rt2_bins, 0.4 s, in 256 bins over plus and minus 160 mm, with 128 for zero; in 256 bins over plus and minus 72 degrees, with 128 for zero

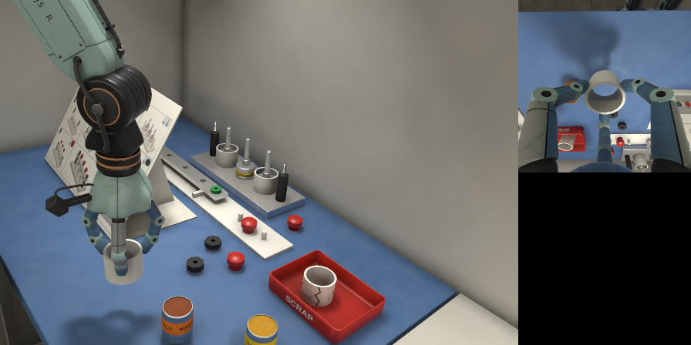R 232 -238 122, 0 0 -100, 51 86 0, 52, tips 0 -33 146, 30 18 146, -29 17 146. Base. Camera -19 -799 595, 60 65 -47, 76 -64 9

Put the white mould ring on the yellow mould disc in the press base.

0 198 141 162 128 128 129 189 128 128 128 128 128 128 128 128 128 128 128 128
